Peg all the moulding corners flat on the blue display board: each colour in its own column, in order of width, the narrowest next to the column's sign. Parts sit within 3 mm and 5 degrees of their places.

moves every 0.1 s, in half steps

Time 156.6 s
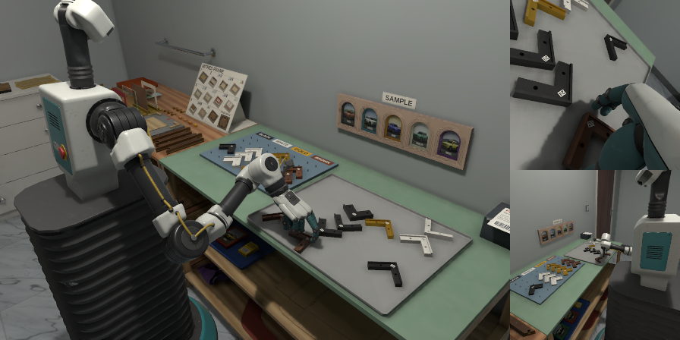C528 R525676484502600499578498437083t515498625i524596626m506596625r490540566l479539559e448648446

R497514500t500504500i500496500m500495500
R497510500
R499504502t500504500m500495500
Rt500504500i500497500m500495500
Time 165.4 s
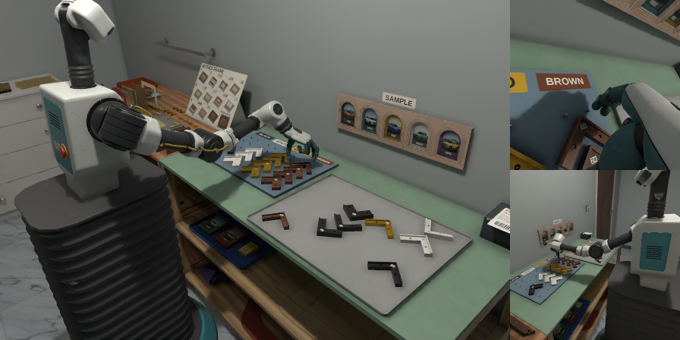C528 R539668593501600498600498492081t515499624i523595625m506595625r490541566l479540559e453627543

R534496446t500501500i500499500m500499500r500499500l500499500
R548496424500504500500
R555496411
R556496404501504498500t500498500
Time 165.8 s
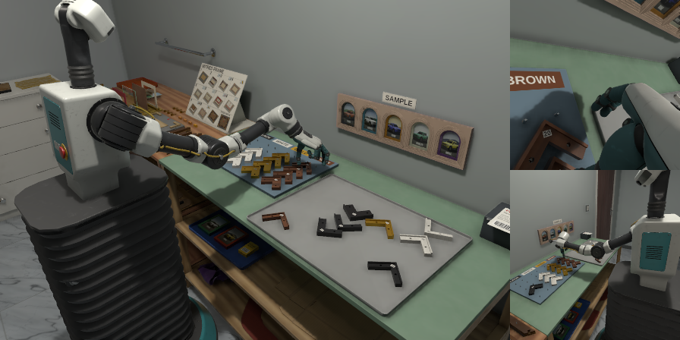C528 R549668579501600498599499490078t515501624i523594625m506594625r490540566l479539559e459630535

R553496405501504498500
R552496406
R551494403500504500500
R549496404500504500500
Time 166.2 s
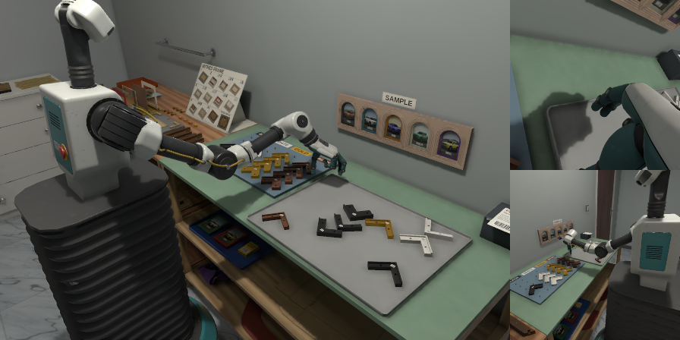C528 R560668560501600499599498487079t515499624i523594625m506594625r490540566l479539559e465634524

R547496403
R547496403500504497500
R545494401
R543496402
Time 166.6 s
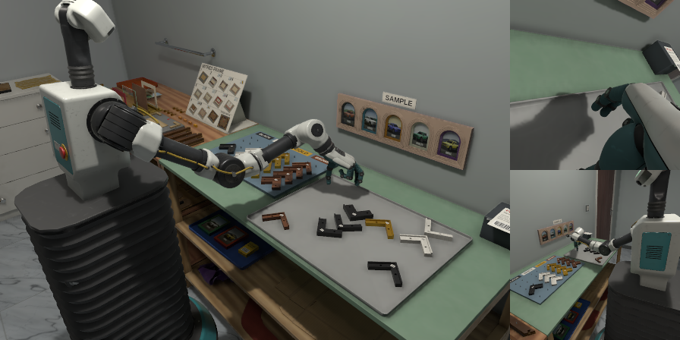C528 R570668540502600499599498485079t515499624i523594625m506594625r490540566l479539559e472635512

R541496400500502500500
R541496398
R538496398500502500500
R535496398
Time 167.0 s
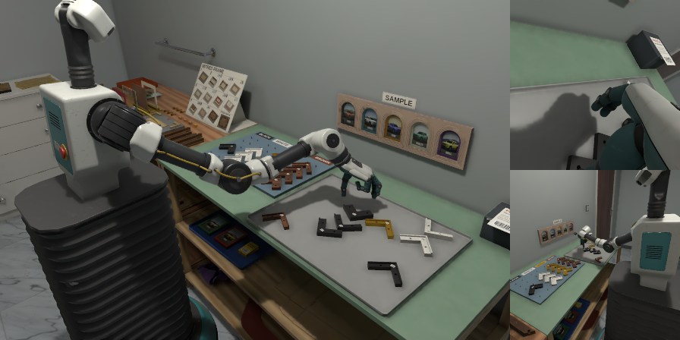C528 R579669519502600499599498484079t515499624i523594625m506594625r490540566l479539559e477633500

R535494396500502497500
R531496398
R525498405501502498500
R518506421
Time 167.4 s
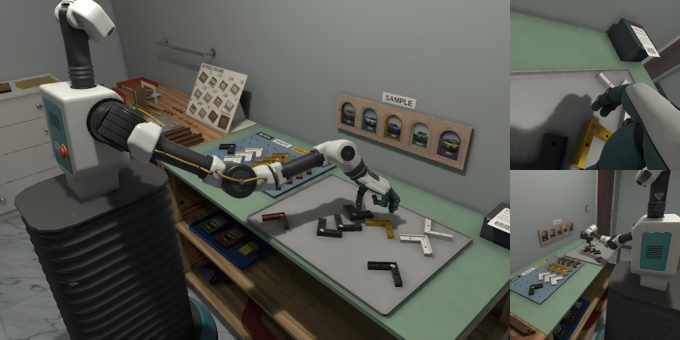C528 R586669498503600499598497483079t515499624i523594625m506594625r490540566l479539559e481630488

R509508449
R501508478
R498504496
hold
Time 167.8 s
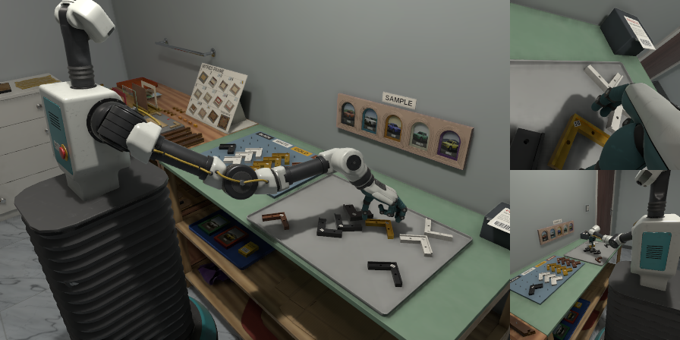C528 R588671492502600500598497482079t515499624i523594625m506594625r490540566l479539559e482628485

hold
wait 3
R494494501
R493494502
hold
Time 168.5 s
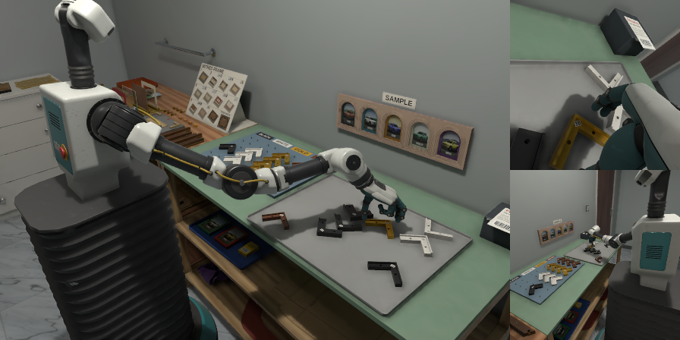C528 R587671492503600500598497482079t515499624i523594625m506594625r490540566l479539559e482629485

hold
R497496500
hold
R496496502t500498500i500502500m500502500
R495500514
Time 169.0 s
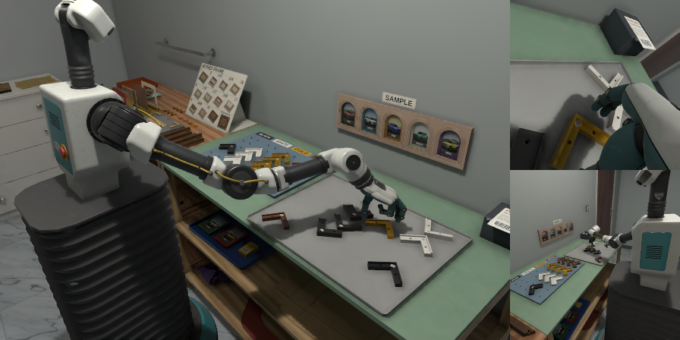C528 R587671492503600500598497482081t515499624i523595625m506595625r490540566l479539559e482629485

R495508524500498500500
R494512521
R497512508
R497512500
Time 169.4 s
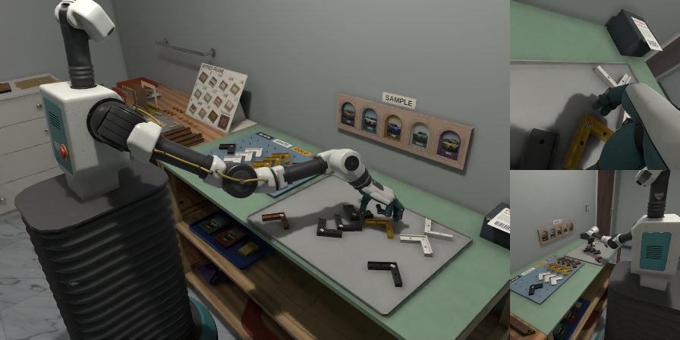C528 R587674495502600500599498483083t515497624i523596625m506596625r490540566l479539559e482629488

R496514499
R496516499
R496514499t500505500i500495500m500495500
R497506500
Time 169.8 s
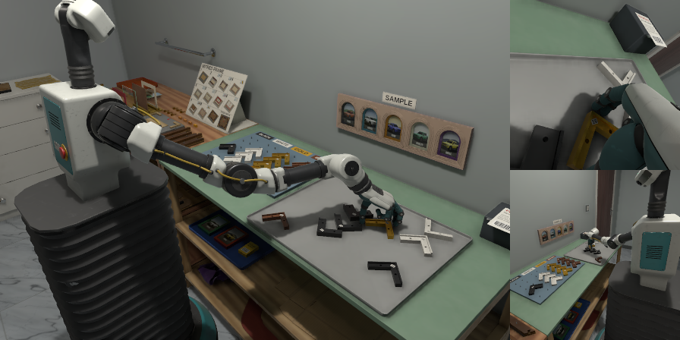C528 R587678495502600500599498483081t515499624i523594625m506595625r490540566l479539559e481629489

R494502501t500505500i500495500m500495500
Rt500505500i500495500m500495500
Rt501500500i500495500m500495500
Rt500506500i500497500m500497500
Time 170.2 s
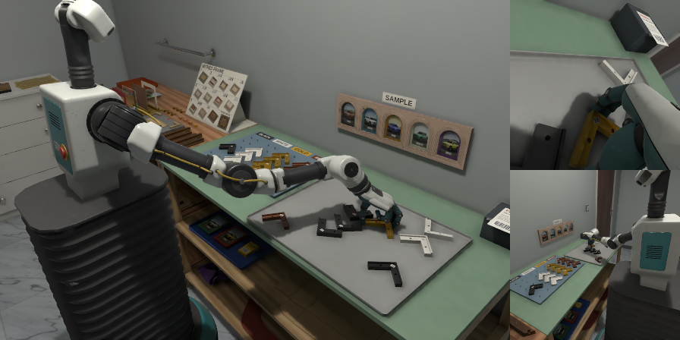C528 R587679495503600500599497483072t515502624i523589625m506589625r490540566l479539559e481629489

Rt501522499i500492500m500492499r500501498l500501498
Rt502535497i499486500m500487498r500500497l501500497
Rt502537496i499483500m500484498r500500497l501501497
Rt502538494i499481499m499481497r500500497l501501497
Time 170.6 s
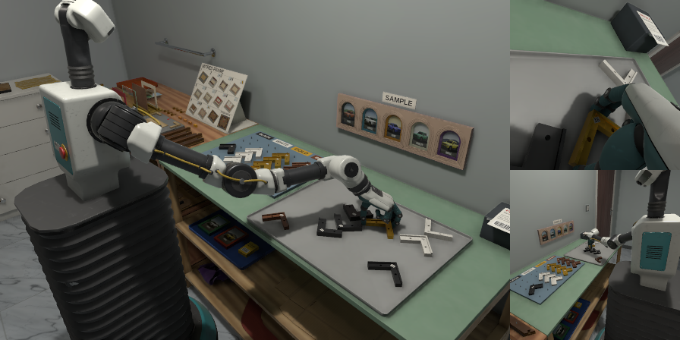C528 R587679495502600500599497483069t515505625i524589625m507589625r490540562l479540556e481629489

Ri499480499r500500497
Rr500500497l500500498
R497490500r500500497l500500498
R497478500
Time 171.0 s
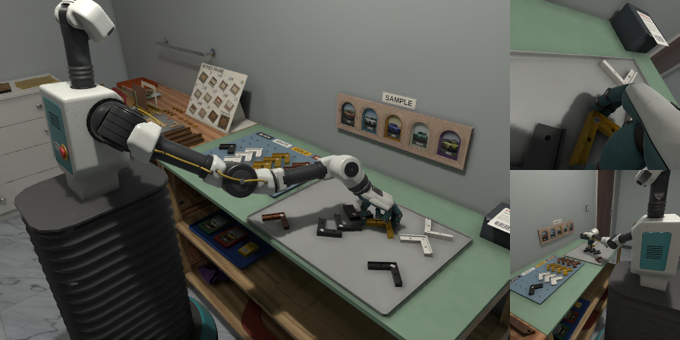C528 R587678495502600500599498483069t515505625i524589625m506589625r491540559l479540553e481629489

R497458500m500481497r499501498l500501498
R496438499
R496442499
R496466499r500501499l500501499
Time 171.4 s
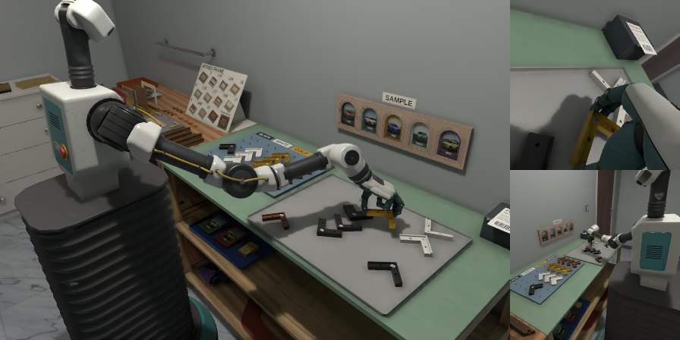C528 R587669495503600500599497483069t515505625i524589625m507589625r490541557l478541552e482629487

hold
hold
Rr500501499
R497494500
B501502504
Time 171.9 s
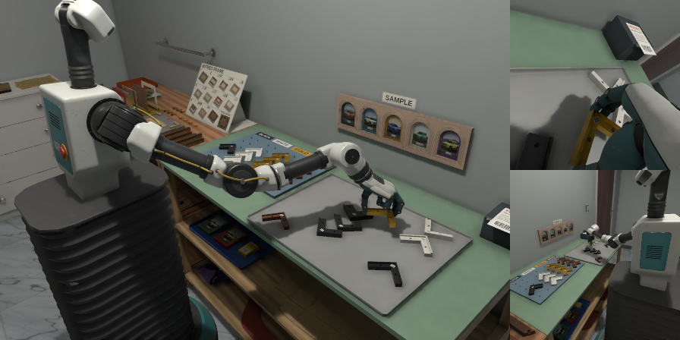C528 R587668495503600500599497483069t515505625i524589625m507589625r490542556l478542551e482628487

B503509516
B505520533
B507530550
B509537562
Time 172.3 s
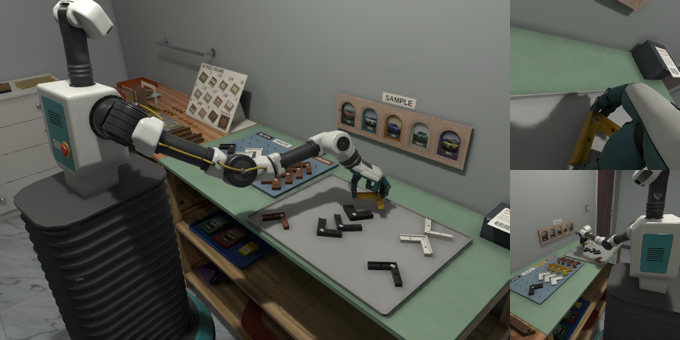C528 R583668527502600500600498494069t515505625i524589625m507589625r490542556l478542551e480628503

B510540568
B510542570
B509538564
B508533555
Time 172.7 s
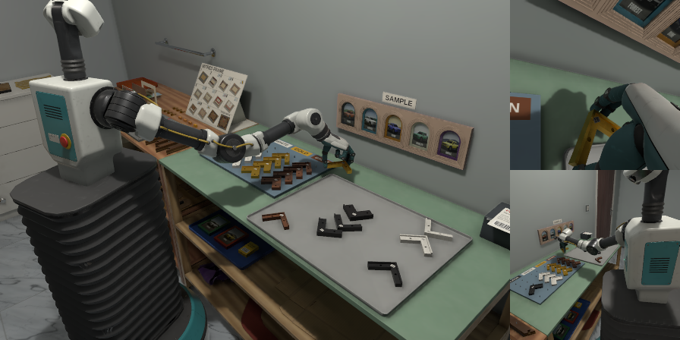C528 R568668581503600500599497513069t515505625i524589625m507589625r490542556l478542551e471628538

B506523540
B504513523
hold
hold
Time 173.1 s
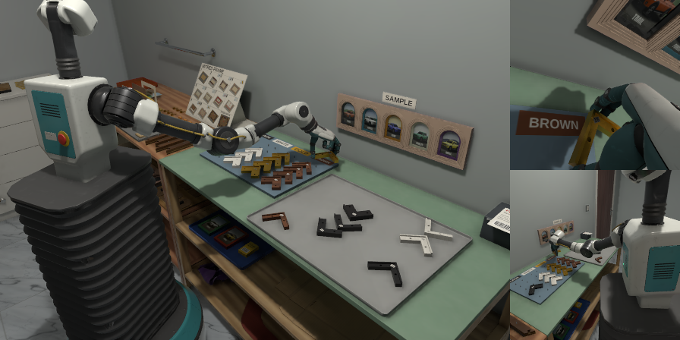C528 R562668596503600500598497519069t515505625i524589625m507589625r490542556l478542551e466628552

hold
hold
hold
hold
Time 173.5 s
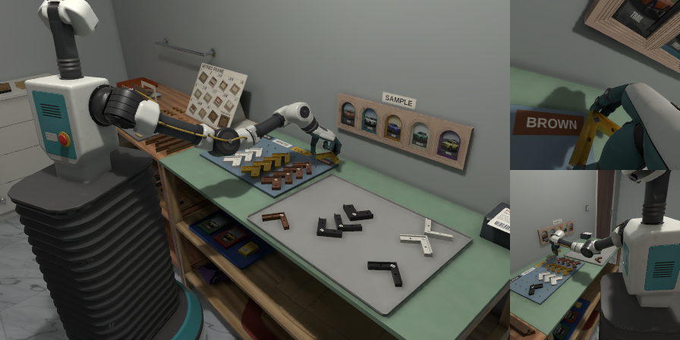C528 R562668596502600501598497519069t515505625i524589625m507589625r490542556l478542551e466628551

hold
R498496496
hold
hold
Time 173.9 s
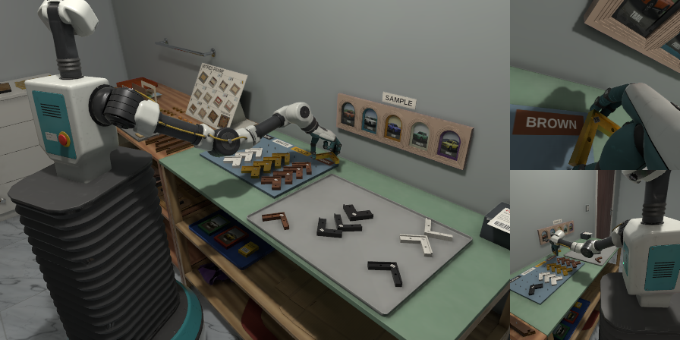C528 R562668596502600501598497519069t515505625i524589625m507589625r490542556l478542551e466628551

R481494515500504500500t504537494r500501500
R462494534500510500500
R440496555500516500500
R427496565500518500500
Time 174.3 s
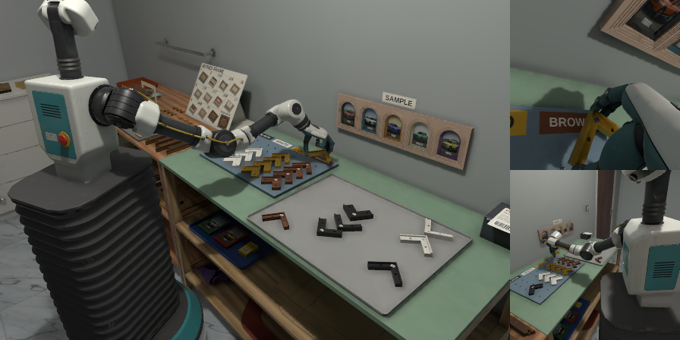C528 R554668604502600500599498511069t516505625i524589625m507589625r490543556l478542551e463631554

R418496574500520500500
R416496569500520500500
R416496567500520500500
R418496561500520500500
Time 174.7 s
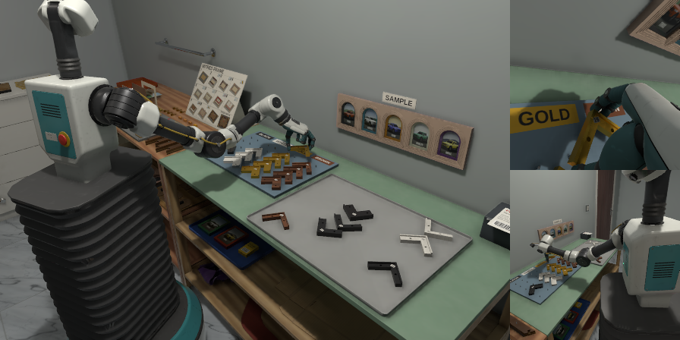C528 R537668618503600500600497497069t516505625i524589625m507589625r490543556l478542551e453636564

R430502552500516500500t501537494
R444508540500512500500
R470510520
R488508506500502500500
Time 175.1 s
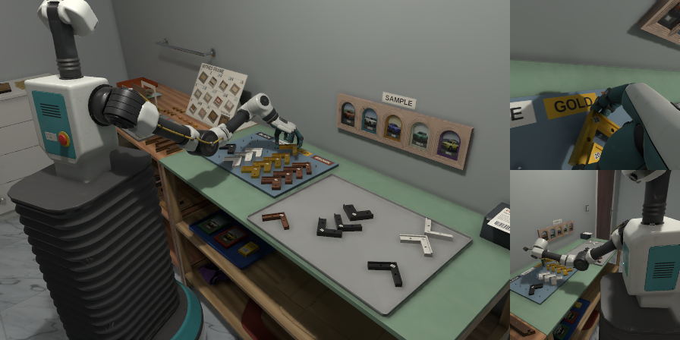C528 R528670625503600500599497489069t516505625i524589625m507589625r490543556l478542551e446637571

hold
R497500498
hold
hold
R497504498499500502500
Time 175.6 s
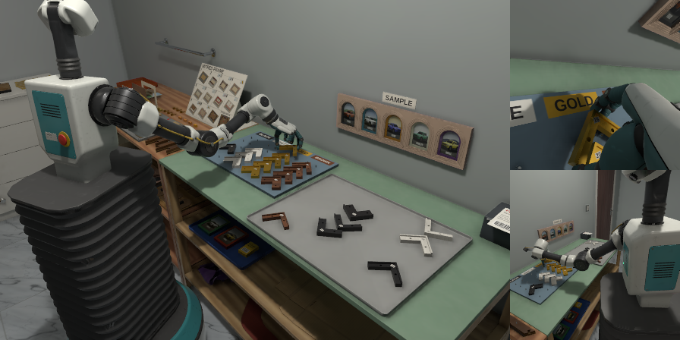C528 R528671625503600500599497489069t516505625i524589625m507589625r490543556l478542551e446637571

R497512498
R497516498
R496514499
R497512500
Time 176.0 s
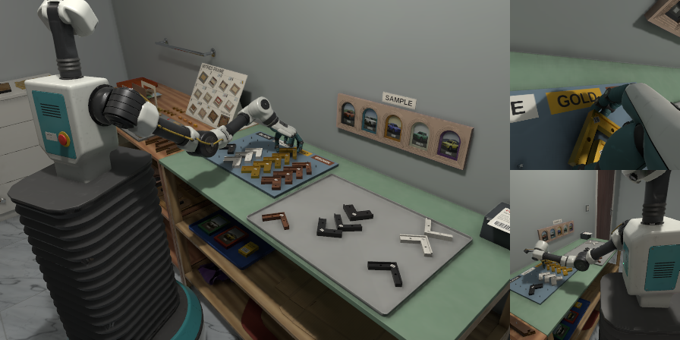C528 R528674625502600499599498489069t516505625i524589625m507589625r490543556l478542551e445637571

R498512499
R497510498
hold
hold
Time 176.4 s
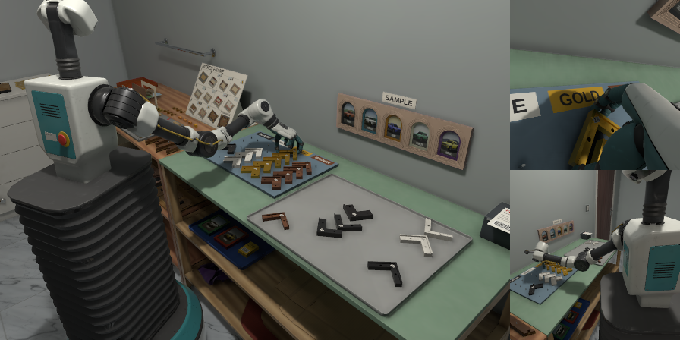C528 R528676625502600500599498489069t515505625i524589625m507589625r490543556l478542551e445638571

hold
R497506498
R497510498
R497512498
